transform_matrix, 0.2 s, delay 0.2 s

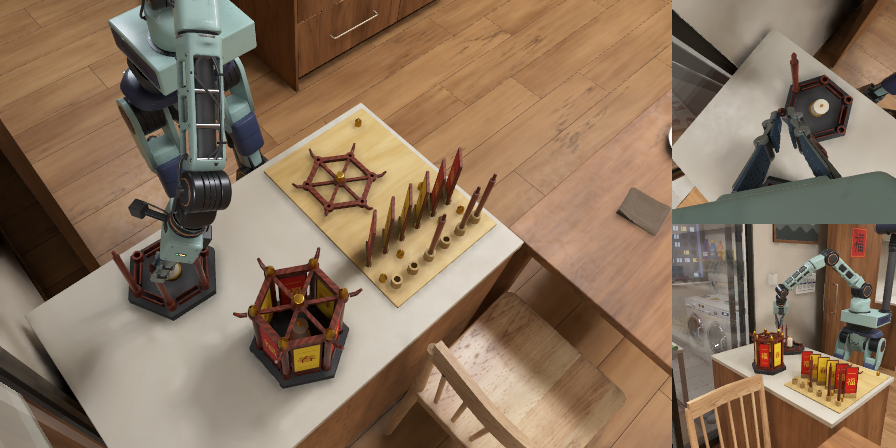R 471 -356 197, -25 -36 -90, -82 58 -1, 13. Base. Camera 1042 -461 1190, -37 37 -85, 66 75 4
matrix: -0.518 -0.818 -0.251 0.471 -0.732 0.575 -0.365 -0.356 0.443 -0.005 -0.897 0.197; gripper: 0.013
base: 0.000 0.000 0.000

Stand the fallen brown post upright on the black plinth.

matrix: -0.518 -0.818 -0.250 0.471 -0.732 0.575 -0.365 -0.356 0.442 -0.006 -0.897 0.187; gripper: 0.008
